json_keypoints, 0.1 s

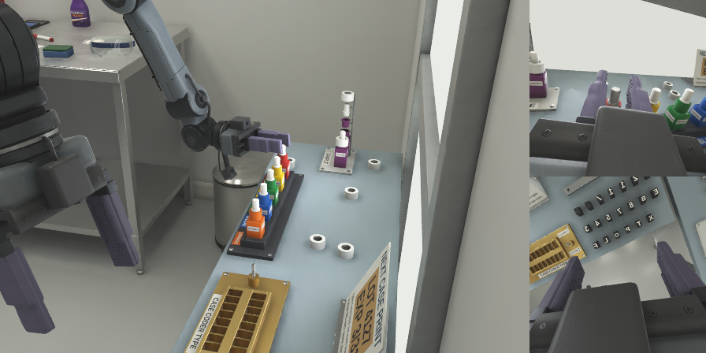R 380 -274 272, 34 0 -94, 0 -100 0, 94. L 212 430 100, 100 1 10, 1 -100 0, 27. Base. Camera 713 -544 586, -43 78 -46, 87 49 1
{"right": {"points": [338.7, -273.8, 384.3, 379.9, -217.3, 271.3, 379.7, -331.3, 271.8]}, "left": {"points": [92.3, 428.3, 87.8, 212.0, 406.1, 99.7, 211.3, 453.6, 99.6]}, "base": [0.0, 0.0, 0.000]}

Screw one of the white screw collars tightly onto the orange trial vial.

{"right": {"points": [338.4, -273.7, 384.1, 379.6, -217.3, 271.1, 379.4, -331.3, 271.6]}, "left": {"points": [98.3, 419.7, 110.3, 218.6, 391.7, 116.9, 217.7, 451.4, 115.6]}, "base": [0.0, -0.1, 0.000]}
